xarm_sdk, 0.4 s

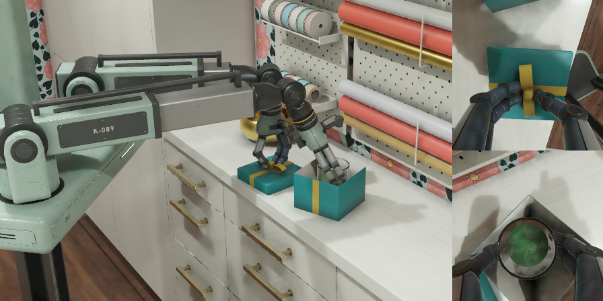R 678 205 91, 41 15 -90, 36 -93 0, 71, tips 0 -45 145, 12 42 146, -12 43 146. L 499 309 50, 0 0 -100, -63 -77 0, 18, tips 0 18 145, 12 -18 146, -12 -17 146. Camera 889 -1493 943, -25 87 -42, 97 26 -5
right.set_servo_cartesian([677.7, 204.5, 90.6, 179.8, -25.9, 21.2])
right.set_gripper_position(476)
right.move_thumb(0.0, -45.4, 145.3)
right.move_index(11.5, 41.9, 146.4)
right.move_middle(-11.5, 42.9, 146.5)
left.set_servo_cartesian([499.1, 309.3, 50.4, -179.9, 0.1, -39.3])
left.set_gripper_position(123)
left.move_thumb(0.0, 18.1, 145.3)
left.move_index(11.5, -17.5, 146.5)
left.move_middle(-11.5, -17.0, 146.4)

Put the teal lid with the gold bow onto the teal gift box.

right.set_servo_cartesian([677.4, 204.5, 75.4, 179.8, -25.9, 21.2])
right.set_gripper_position(386)
right.move_thumb(0.0, -41.9, 145.3)
right.move_index(11.5, 39.4, 146.4)
right.move_middle(-11.5, 40.4, 146.5)
left.set_servo_cartesian([498.9, 309.3, 50.5, -179.9, 0.1, -39.3])
left.set_gripper_position(102)
left.move_thumb(0.0, 16.8, 145.1)
left.move_index(11.5, -16.6, 146.4)
left.move_middle(-11.5, -11.8, 146.3)
